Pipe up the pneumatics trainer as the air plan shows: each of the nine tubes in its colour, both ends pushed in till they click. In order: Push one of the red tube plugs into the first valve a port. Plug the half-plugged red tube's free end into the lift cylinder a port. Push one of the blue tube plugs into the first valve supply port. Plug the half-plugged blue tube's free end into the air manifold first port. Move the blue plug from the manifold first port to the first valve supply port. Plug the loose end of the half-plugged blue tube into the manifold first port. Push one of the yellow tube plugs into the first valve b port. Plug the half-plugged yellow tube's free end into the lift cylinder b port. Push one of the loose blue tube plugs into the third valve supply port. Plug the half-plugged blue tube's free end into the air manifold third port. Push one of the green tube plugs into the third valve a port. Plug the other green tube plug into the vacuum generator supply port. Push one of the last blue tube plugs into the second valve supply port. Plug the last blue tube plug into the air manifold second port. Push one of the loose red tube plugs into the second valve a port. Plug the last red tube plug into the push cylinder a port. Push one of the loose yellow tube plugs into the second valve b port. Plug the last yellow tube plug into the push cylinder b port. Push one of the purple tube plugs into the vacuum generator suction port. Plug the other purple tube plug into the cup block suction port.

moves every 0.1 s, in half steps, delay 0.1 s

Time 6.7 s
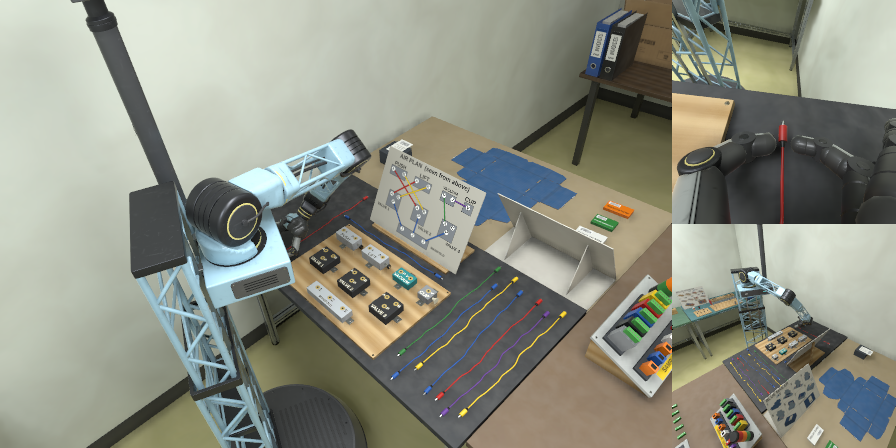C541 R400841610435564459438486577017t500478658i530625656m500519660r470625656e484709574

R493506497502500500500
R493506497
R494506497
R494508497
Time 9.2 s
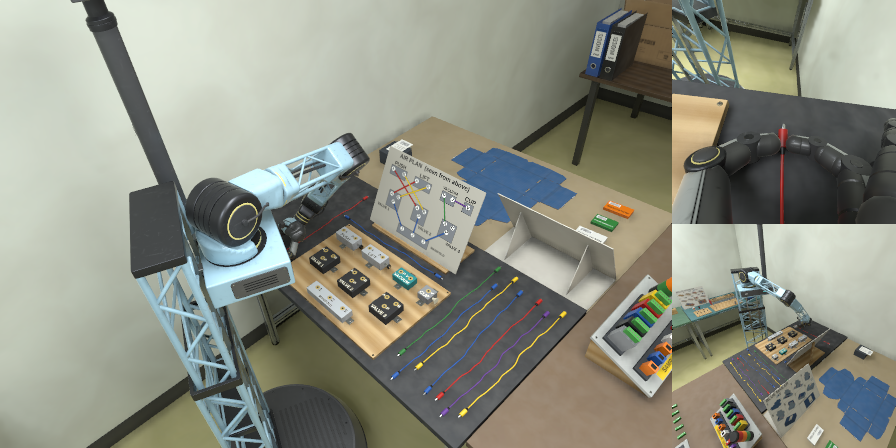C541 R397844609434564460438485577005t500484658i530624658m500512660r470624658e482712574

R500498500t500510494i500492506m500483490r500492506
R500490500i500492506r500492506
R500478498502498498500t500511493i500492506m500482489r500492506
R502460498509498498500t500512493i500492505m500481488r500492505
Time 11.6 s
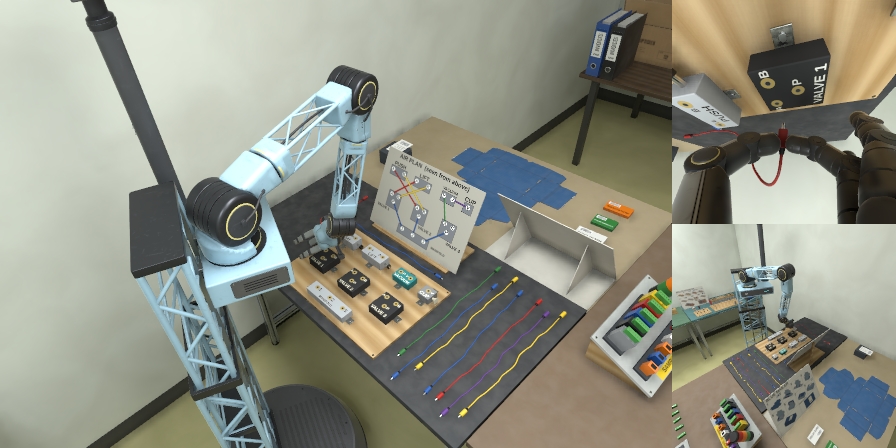C541 R450822598467576556411495454005t500484658i530594676m500512660r470594676e492655569

R502524498
R500512500500500498500
Rt500509494i500499500m500486492r500499501
R500500500t500506496i500498501m500491495r500498501
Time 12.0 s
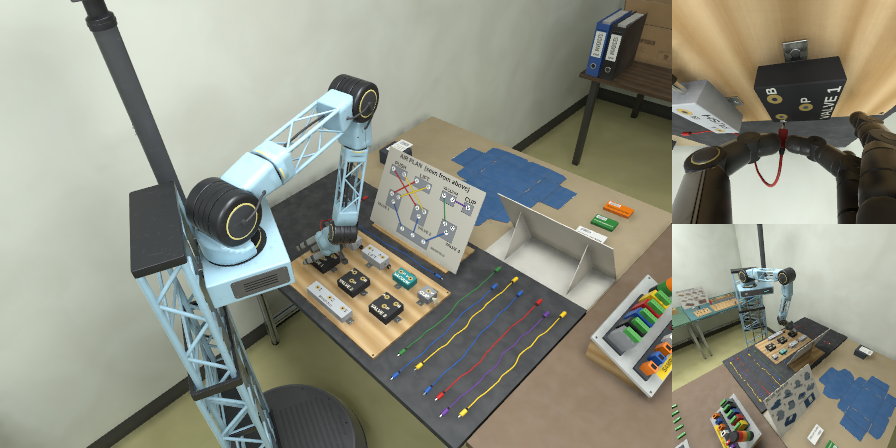C541 R451826598468574558412499452005t500484658i530594677m500512660r470594676e492662571

Ri500499500r500499500
Ri500501500
hold
R500500500502500500500
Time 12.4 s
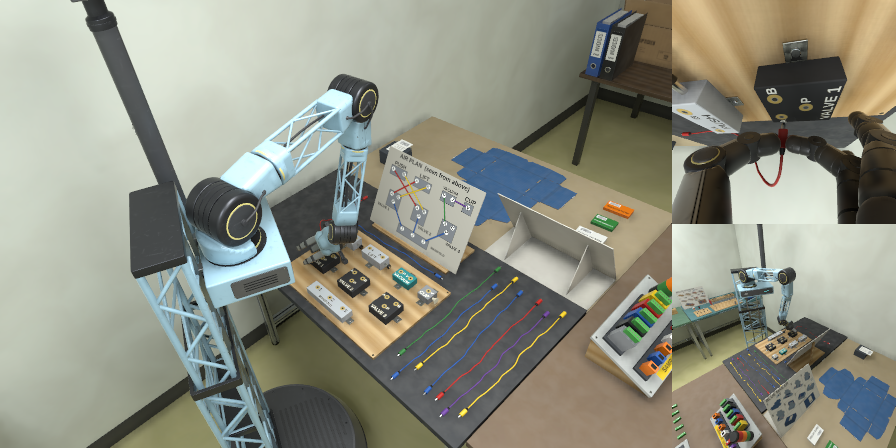C541 R451826598468575558412499452005t500484658i530593677m500512660r470593677e492661571

R500502500508500502500
R502504500513500505500
R502506500515500505500
R502504500512500502500
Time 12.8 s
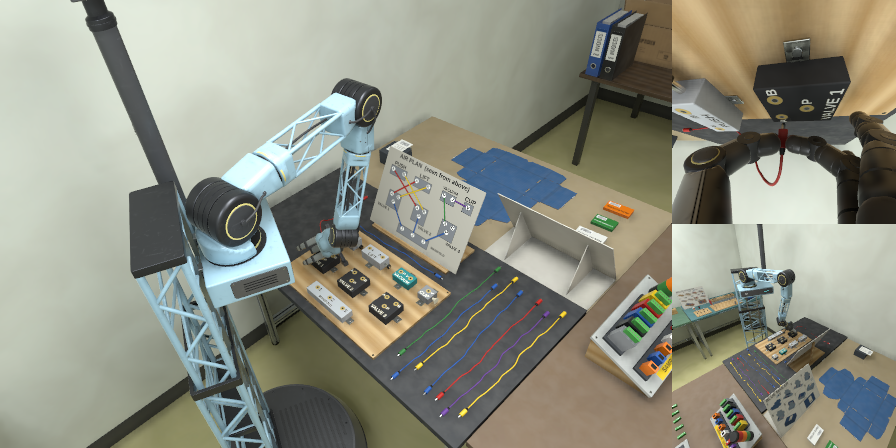C541 R451827599466570563412501452005t500484658i530594677m500512660r470593677e494664569

R500504500508500502500
R500506500506500501500
R502508500
R502510498
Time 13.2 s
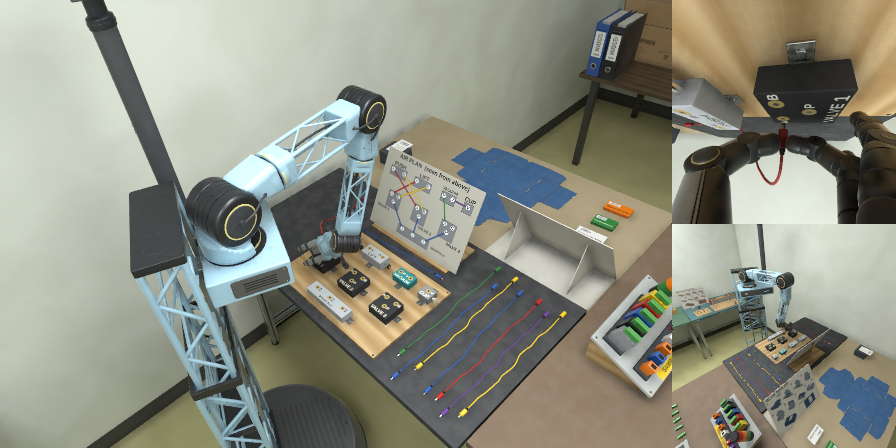C541 R451828599465566566412502452005t500484658i530594677m500512660r470593677e497669567

R500510498
R500510500
R500506500
R500504500m500490494r500501500
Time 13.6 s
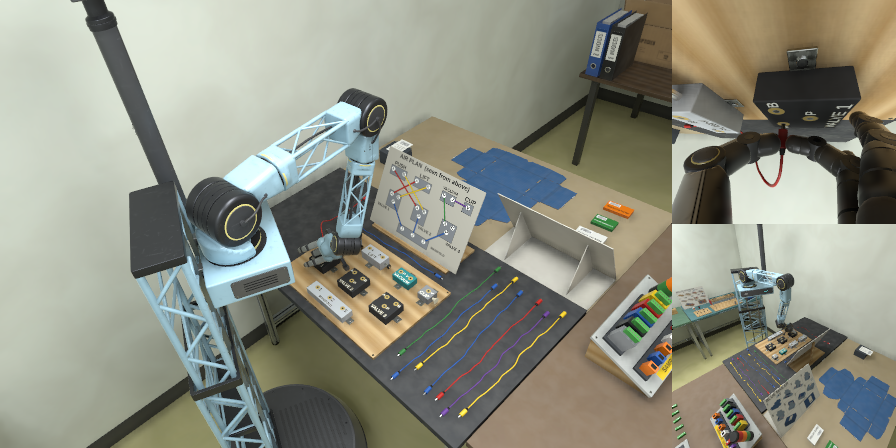C541 R451830599465566567412503452005t500484658i530594677m500512660r470593677e497671567

R500504498t500508495m500488493
R500506498t500509495m500486492
R500506498t500510494m500484490
R500508500t500511493m500482489
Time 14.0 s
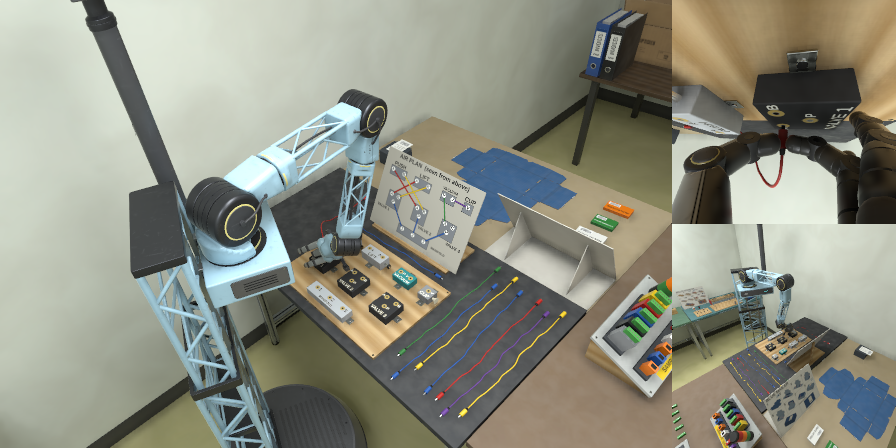C541 R451830599465566567412503452005t500484658i530594677m500512660r470595676e497672567

R500508500t500513492m500480487
R500510500
hold
hold
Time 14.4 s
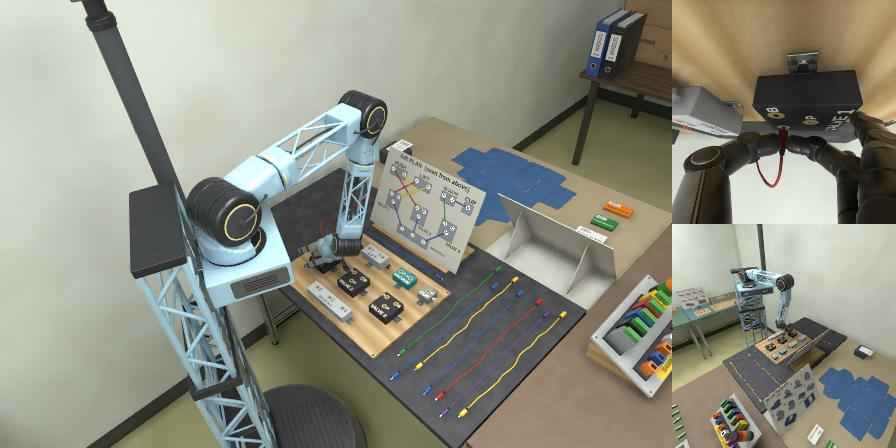C541 R451831599465566567412503452005t500484658i530594677m500512660r470594676e497673567

hold
hold
hold
hold
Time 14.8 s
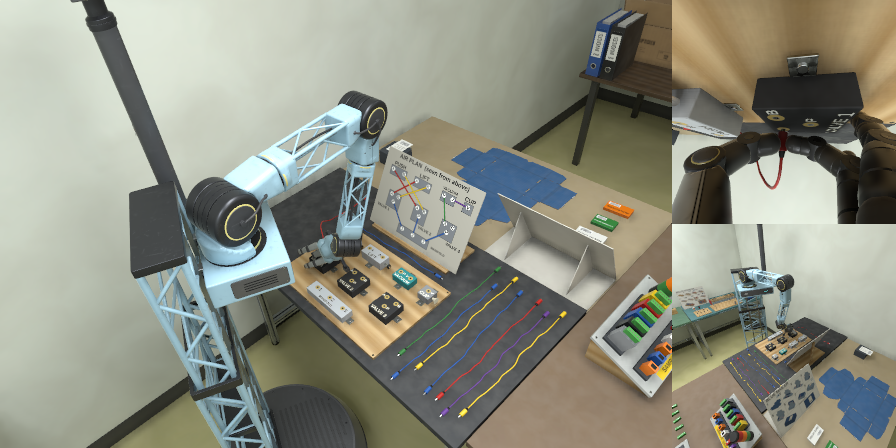C541 R451831599466566567412503452005t500484658i530594677m500512660r470594676e497673567

hold
hold
R500500498t500512492m500482489
R500498498t500506497m500491496
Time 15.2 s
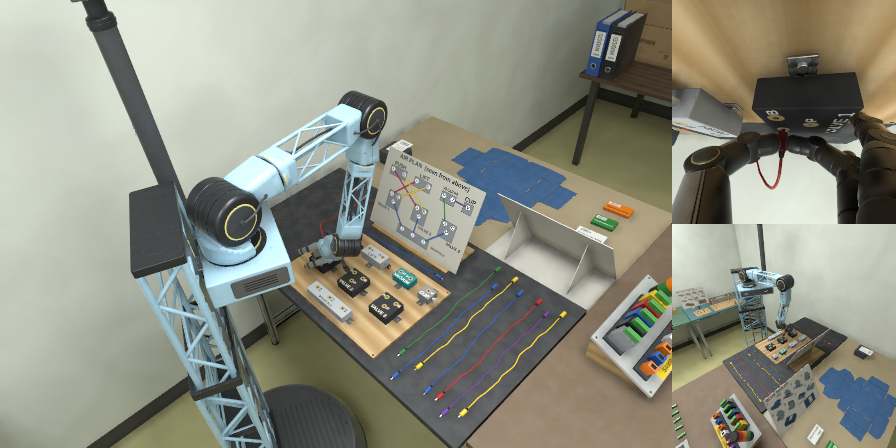C541 R451831599466566567412503452005t500484658i530594677m500512660r470594676e497673567

R500496500t500499500m500499500
R498494500m500501500
R498494502496500499500
R497496504492500498500t500498500m500502500
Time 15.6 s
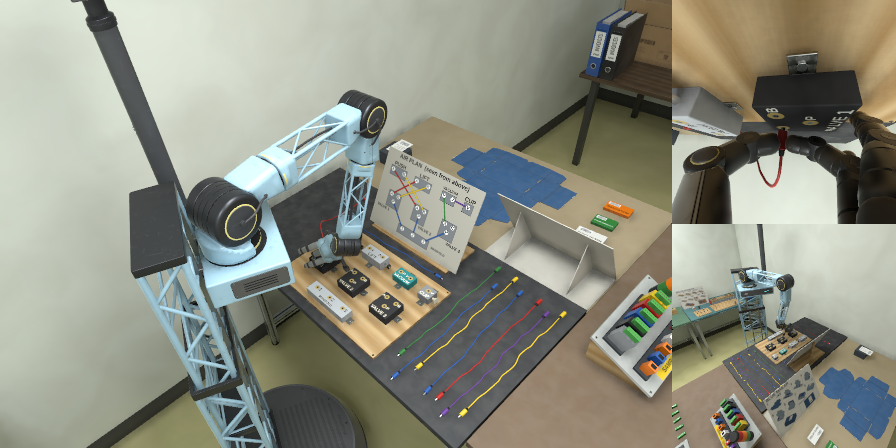C541 R451831599466566566412502452005t500483658i530594677m500512660r470594676e497673567

R495498507490500498500t500497500i500504498m500503500r500504498
R493498507488500498500i500515492m500504500r500515492
R495498507489500496500
R497496506491500496500
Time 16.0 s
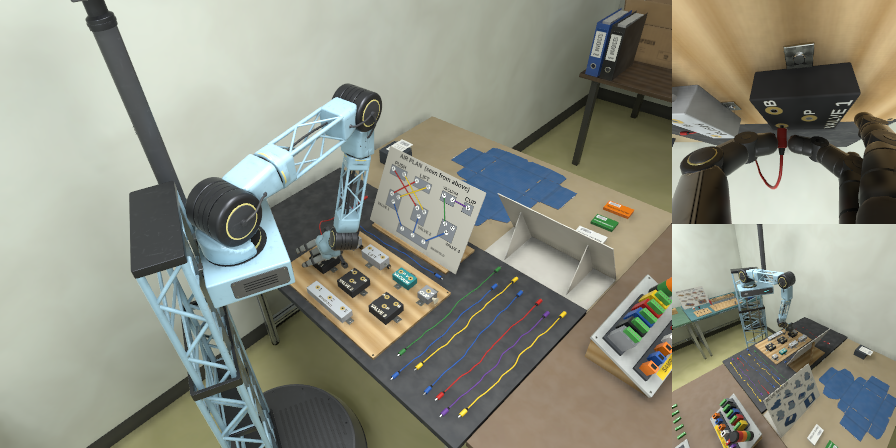C541 R450830600467572561412500452012t500480658i530606671m500516660r470606671e492667571

hold
hold
hold
Rt500502499i500516488m500496500r500516488
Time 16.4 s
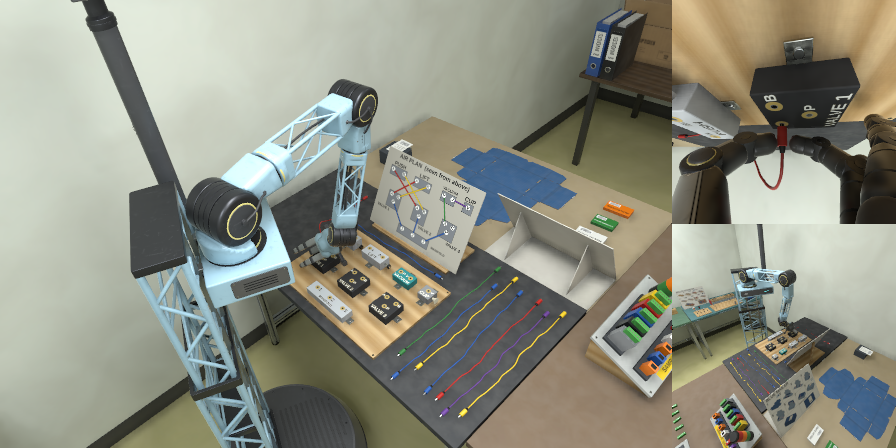C541 R450830601468574559412500452013t500480658i530609669m500517660r470609669e491666572

Rm500495500
Rm500495500
Rm500499499
Rt500506497i500498502m500493495r500499501
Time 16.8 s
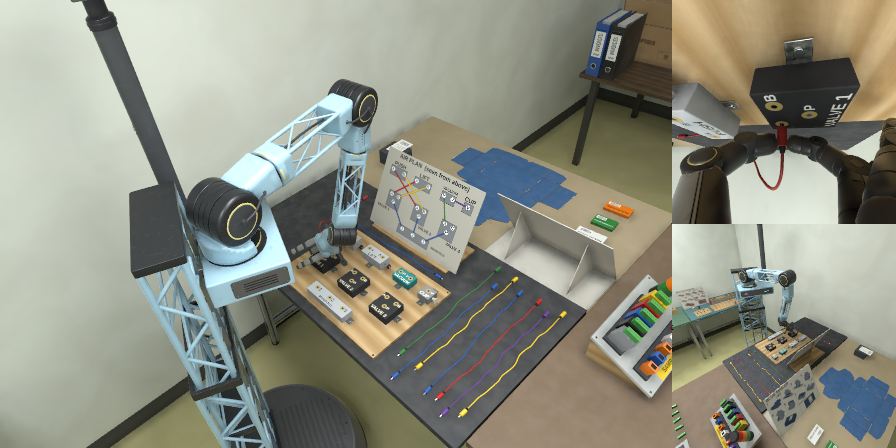C541 R450830601468574559412500452009t500480658i530624658m500513661r470624657e491666572

Rt500511495i500493506m500485491r500495505
Rt500513493m500481488r500491508
Ri500492506r500492507
Rt500513493i500492506m500481489r500492506
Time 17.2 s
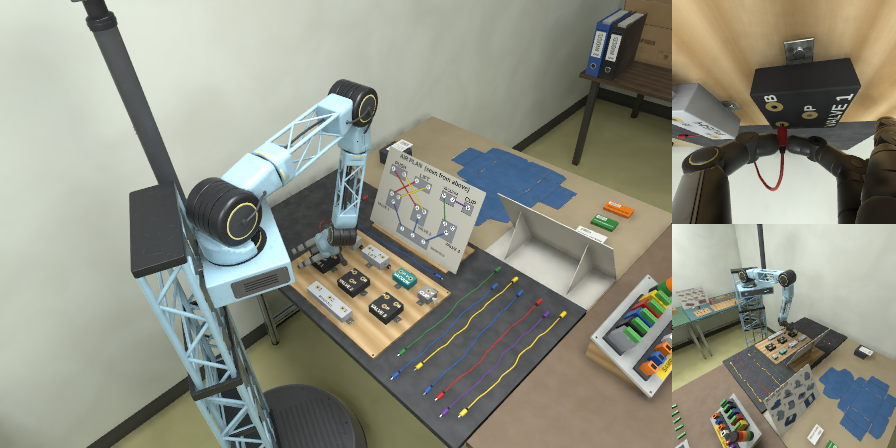C541 R450830601468574559412500452006t500482658i530617664m500512659r470617664e491666572

R498502500i500492506r500492506
Ri500492505
R498504498i500492505r500498501
R498508498
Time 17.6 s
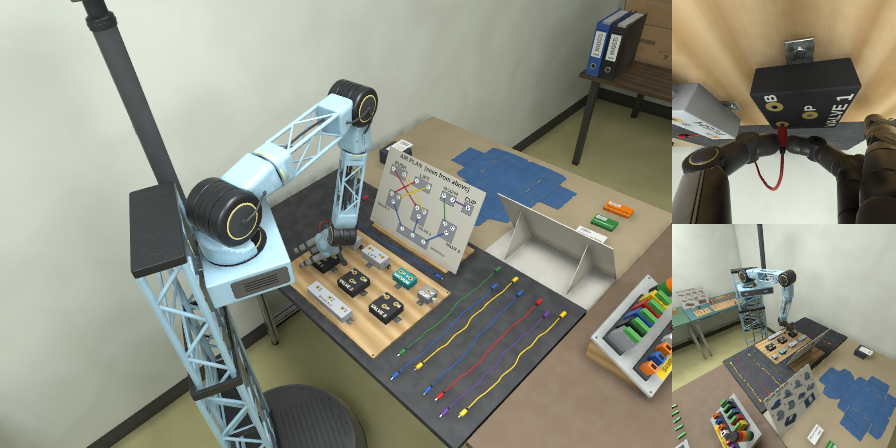C541 R450830601468574559412500452006t500483658i530608670m500512659r470609670e491666572

R498510498i500494504
R498512498r500497502
R498514500i500497501r500495503
R498516500i500500499
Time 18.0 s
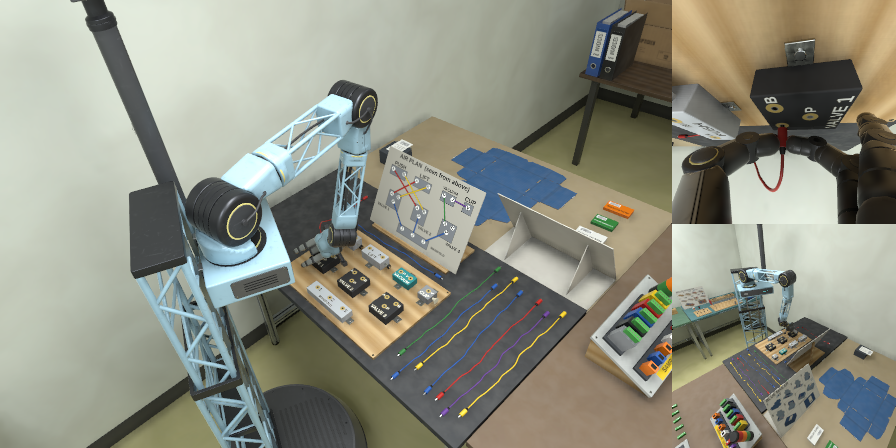C541 R450831601468574559412500452006t500483657i530601674m500512659r470605672e491667572

R498516500i500500499r500498501
R498512500i500496502r500498501
Ri500494503r500498501
R498512500
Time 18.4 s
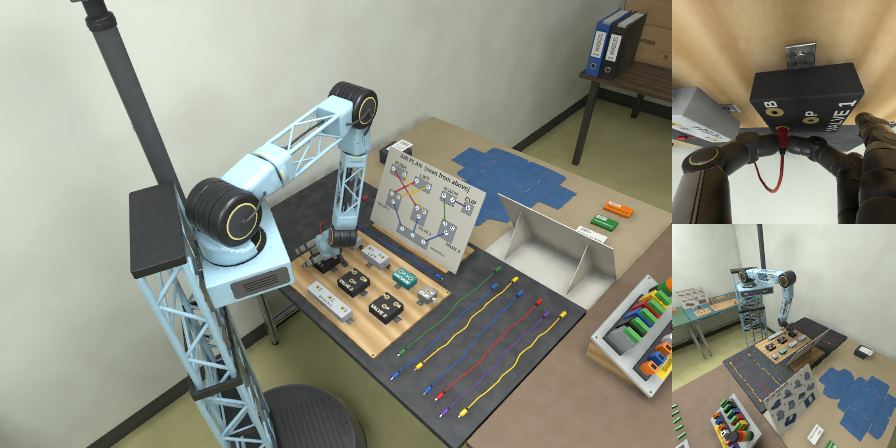C541 R450831601468574559412500452006t500483657i530598675m500512659r470602673e491668572

hold
Rr500498501
Rt500506497m500490495r500499500
R498510500t500501500i500501500m500499500r500501500
R498508500t500499500m500500501
R498504500
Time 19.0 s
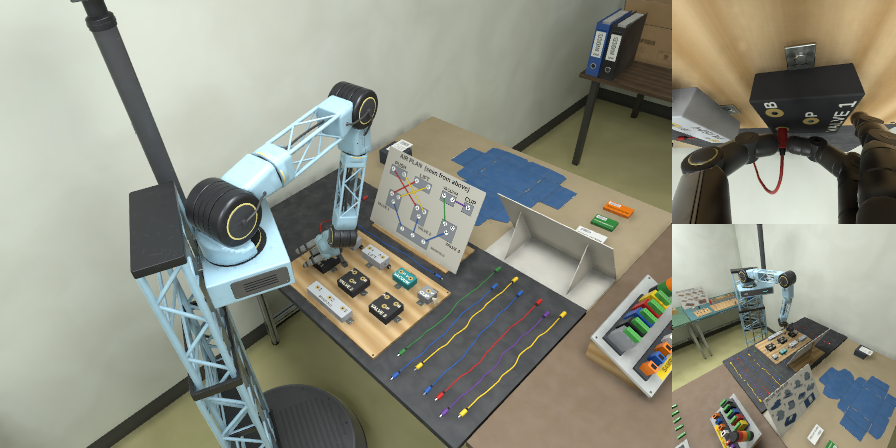C541 R450832601468574559412500452007t500482657i530596676m500513659r470602674e491668572

Rt500499500m500501500r500499500
Rt500499500
R498496500498500500500t500497500m500503499
R500488500t500497500m500503499
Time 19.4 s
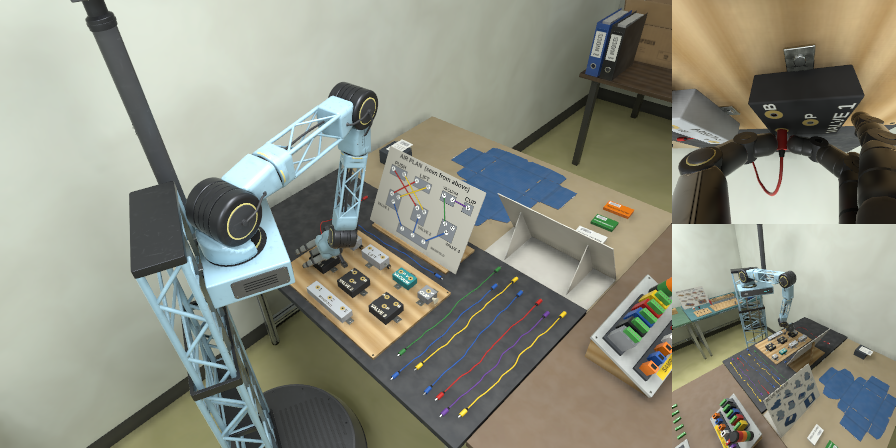C541 R450832601468574559412500452010t500480657i530596676m500514659r470601674e491668572

R502470502496500497500t500497500m500502500
R504452503493500495500t500499500i500503498m500502500r500503498
R507438505486502487500t500501500i500514492m500502501r500513492e470404506
R507432505477502481500t500501501i500521487m500502501r500516490e440384517
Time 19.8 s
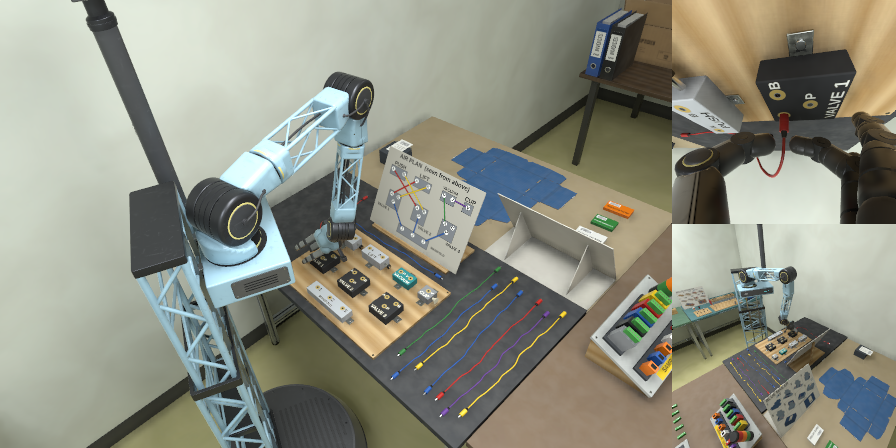C541 R451823601471579555412501453016t500478657i530601674m500517659r470606671e487655573

R509432508470502476500t500501501i500520487r500514490e405374528
R506444509467502473500i500513490m500501501r500508493
R504460509465502473500i500508493r500508493
R505470507465502473500r500509492
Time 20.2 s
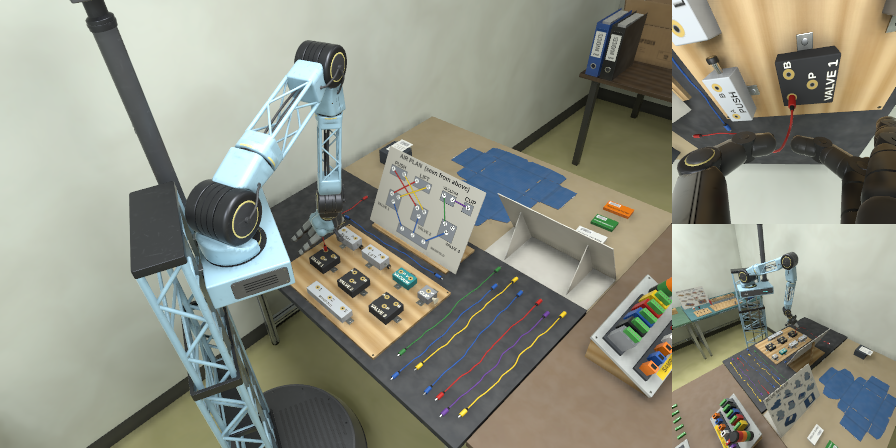C541 R452813602485591539412506453016t500478658i530620661m500518660r470617664e472637578

R506474509465504471500i500503497
R506478513467504471500r500505496
R505480517467504471500i500501499r500504496
R508480524476514477500r500502498
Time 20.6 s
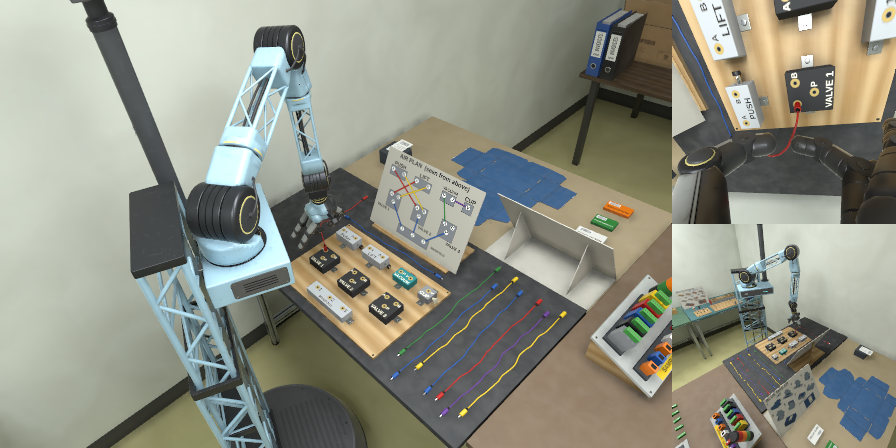C541 R454807604505599515413512453016t500478658i530624657m500518660r470624658e439625586

R505476536497536485500
R507474548514552492500
R509474557523560498500
R510476565528560501500
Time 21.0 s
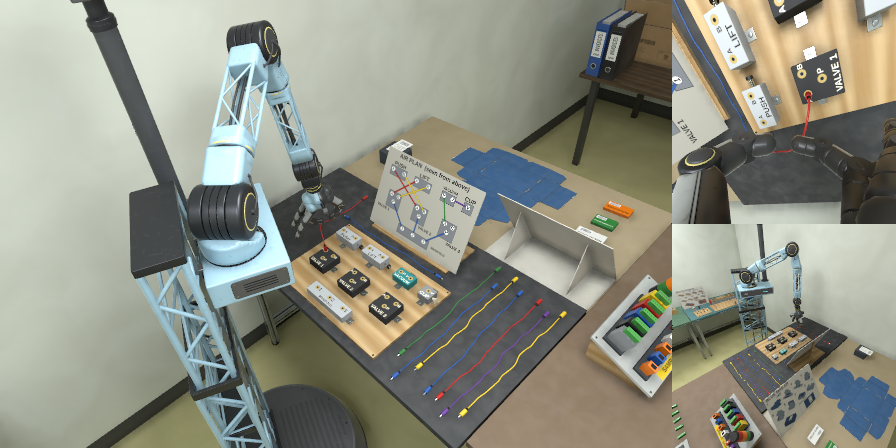C541 R455803611515598515404517478016t500478658i530624657m500519660r470625657e427623588

R510480573529560506500
R508482573529560508500
R511486569529560510500
R509488567529558510500
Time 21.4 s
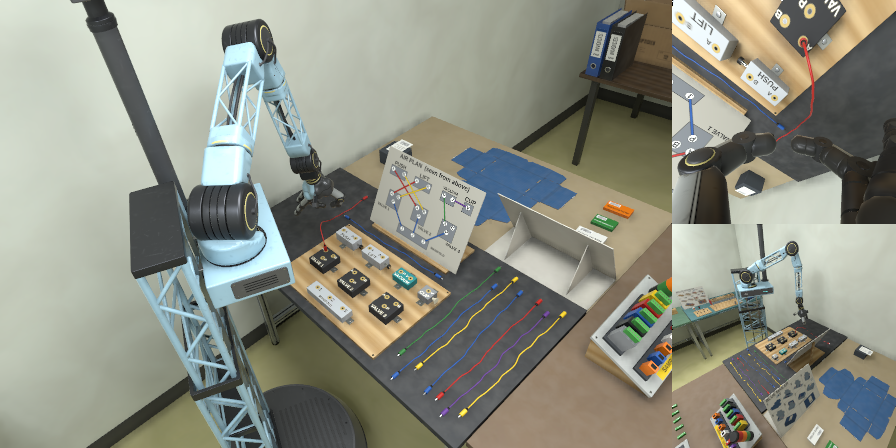C541 R458798628520594528405511531016t500478658i530624657m500518660r470625657e424622588

R509492561528558512500e509508504
R507492558530558512500
R508494553530558512500
R506496552530556512500
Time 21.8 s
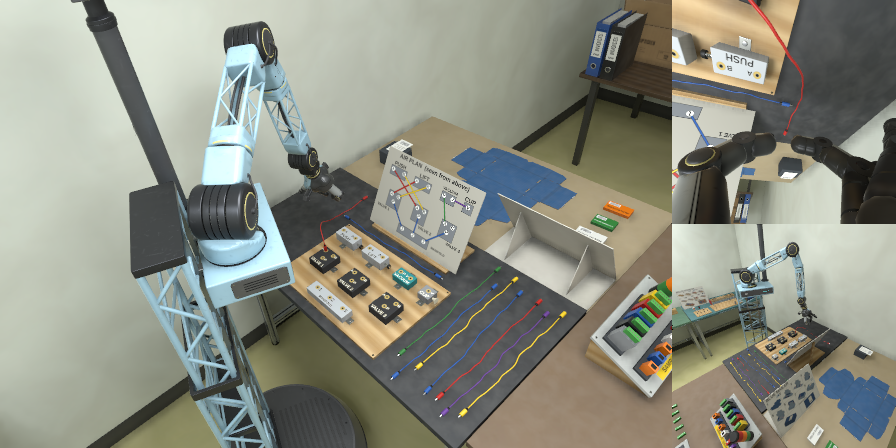C541 R459796641526589537427493568016t500478658i530624657m500518660r470625657e424624589

R507498548532556514500
R509498547532556514500
R510498543532556514500
R506498544532556514500
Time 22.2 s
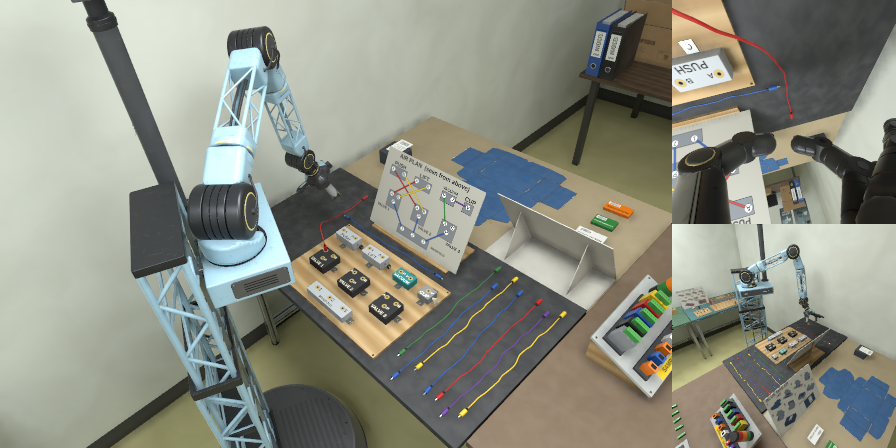C541 R461796650533584544457472586016t500478658i530624657m500518660r470625657e426627590

R505502540534554515500
R509504538534554515500e527528507
R509504538534554515500
R509506538535554517500
